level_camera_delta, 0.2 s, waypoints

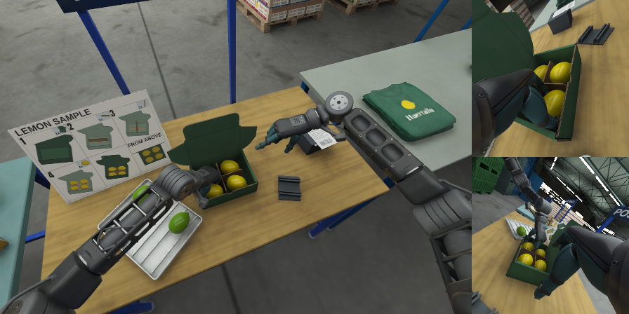R 119 552 398, -41 91 -8, -89 -42 -16, 70, tips 15 -13 123, 15 102 125, 6 43 74, -10 40 66. L -84 684 312, 1 100 -6, -52 -4 -85, 35, tips 15 -13 124, 15 -80 125, 6 -45 63, -10 -42 56. Camera 728, 0 83 55, 100 0 0

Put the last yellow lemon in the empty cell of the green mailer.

R500500500500500500480t500517502i500490500m500500500r500500500 L500500500500500500486t500496500i501505500m500500500r500501501
